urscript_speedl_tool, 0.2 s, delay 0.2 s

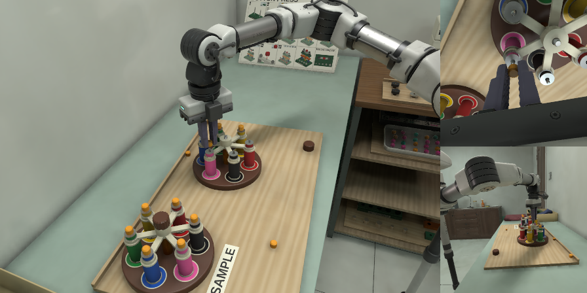R -48 443 645, 0 100 0, 86 0 52, 13. Base. Camera 576, -3 58 81, 100 5 0

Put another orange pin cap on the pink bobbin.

speedl(in_tool([0.001, -0.004, 0.032, 0.00, 0.00, 0.00]), a=5)
rq_move(255)
set_base([0.000, 0.000, 0.00])
